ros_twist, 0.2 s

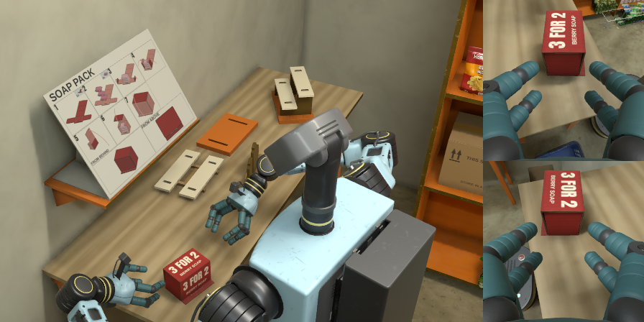R 412 -113 907, 8 84 -54, 100 -9 1, 51, tips 19 -34 131, 19 33 131, -19 33 131, -19 -33 131. L 432 137 907, -6 -84 -54, -100 7 0, 50, tips 19 34 131, 19 -33 131, -19 -33 132, -19 33 132. Base. Camera -372 733 2021, 51 -61 -60, -77 -64 -1

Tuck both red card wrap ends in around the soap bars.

right_twist: {linear: {x: -0.005, y: -0.076, z: 0.016}, angular: {x: -0.06, y: 0.00, z: 0.03}}
right_gripper: {position: 0.070}
right_thumb: {thumb_x: 0.000, thumb_y: -0.020, thumb_z: 0.001}
right_index: {index_x: 0.000, index_y: 0.023, index_z: 0.000}
right_middle: {middle_x: 0.000, middle_y: 0.023, middle_z: 0.001}
right_ring: {ring_x: 0.000, ring_y: -0.023, ring_z: 0.000}
left_twist: {linear: {x: 0.007, y: 0.073, z: 0.015}, angular: {x: 0.06, y: -0.01, z: -0.03}}
left_gripper: {position: 0.070}
left_thumb: {thumb_x: 0.000, thumb_y: 0.027, thumb_z: 0.000}
left_index: {index_x: 0.000, index_y: -0.022, index_z: 0.000}
left_middle: {middle_x: 0.000, middle_y: -0.020, middle_z: 0.000}
left_ring: {ring_x: 0.000, ring_y: 0.021, ring_z: 0.000}
cmd_vel: {linear: {x: 0.000, y: 0.000}, angular: {z: 0.00}}
